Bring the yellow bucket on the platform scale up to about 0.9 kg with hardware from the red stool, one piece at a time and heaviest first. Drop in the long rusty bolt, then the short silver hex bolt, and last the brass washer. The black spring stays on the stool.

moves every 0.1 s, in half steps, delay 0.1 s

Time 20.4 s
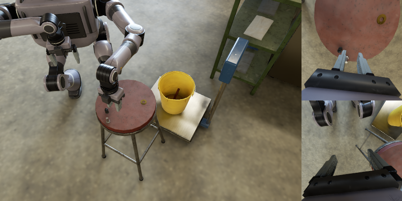C556 R403692436500600500599500514094e331641430 L458705381499600499588501453035e483665451

L461504454
L481504476
L493502492497500501500
L501502498
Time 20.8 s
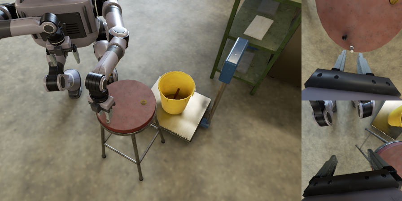C556 R403692436500600500599500514094e331641430 L451706373498600497588500452035e466664445

hold
hold
hold
L500514500
L499530502
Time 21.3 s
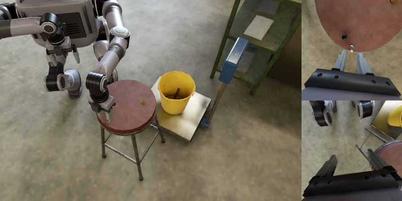C556 R403692436500600500599500514094e331641430 L451706373498600496588500453035e467664445

L499544502
L499548502
L500542500
L500530500
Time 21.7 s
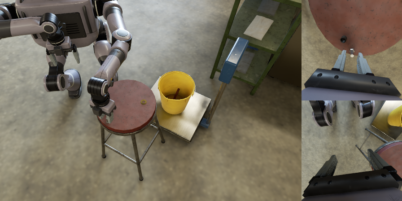C556 R403692436500600500599500514094e331641430 L451714373498600496588500453035e469669445

L500514500
L500506500
hold
hold
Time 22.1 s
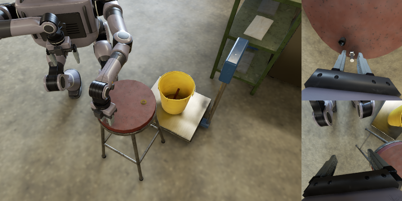C556 R403692436500600500599500514094e331641430 L451718373498600496588500453035e469671445

L500498500500500500465
hold
hold
hold
hold
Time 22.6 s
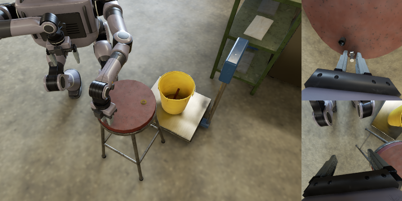C556 R403692436500600500599500514094e331641430 L451718373498600496588500453012e469671445

hold
L500496500
L498478499
L500456500
L503432504
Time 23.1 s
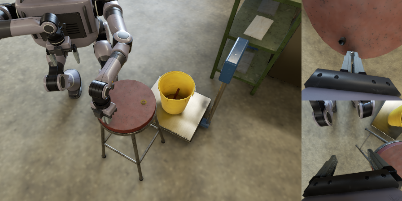C556 R403692436500600500599500514094e331641430 L451716373498600496588500453010e469670445

L511422513
L530436537503500499500e551468520
L551460561
L563480577504500500500
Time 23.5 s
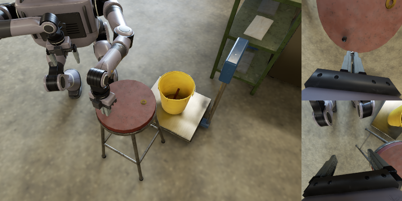C556 R403692436501600500599500514094e331641430 L454702377498600496588500453010e474663447

L570492582
L570494585504500500500
L571496588504500500500
L571498588504500500500e574504573
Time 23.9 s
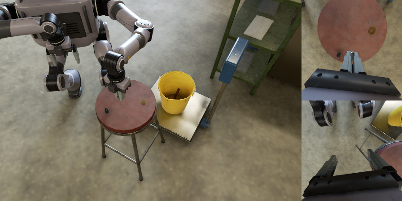C556 R403692436500600500599500514094e331641430 L469699394499600498588500452010e495665459

L572504586504500500500e570494585
L572512586504500500500e561494585
L570520585504500500500
L569530584504500500500
